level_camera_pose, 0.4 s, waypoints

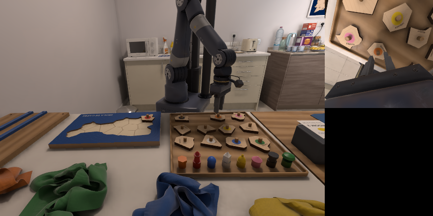R 246 310 676, -1 100 0, -69 0 -72, 30. Base. Camera 1170, -2 40 92, 100 4 0
R561577419499600500431500428030 B500500500

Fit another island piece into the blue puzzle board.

R562582419499600500431500428030
